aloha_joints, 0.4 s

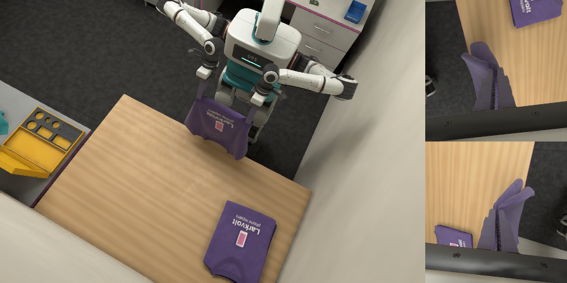R joints 138 35 -105 112 -68 84 -17, 427 -124 1191, 35 0 -94, -94 1 -35, 5. L joints 137 36 -103 113 -70 85 -17, 428 127 1191, 36 0 -93, 93 -1 36, 6. Torso joints 402. Base. Camera 1151 213 2456, -39 -13 -91, -47 88 8
[2.390, 0.635, -1.796, 1.969, -1.215, 1.478, -0.304, 0.05, 2.416, 0.617, -1.826, 1.963, -1.194, 1.461, -0.288, 0.04, 0.402, 0.000, 0.000, 0.000]

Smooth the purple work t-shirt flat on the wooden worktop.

[2.395, 0.642, -1.757, 2.001, -1.038, 1.551, -0.268, 0.05, 2.419, 0.631, -1.785, 1.994, -1.023, 1.539, -0.274, 0.00, 0.403, 0.000, 0.000, 0.000]
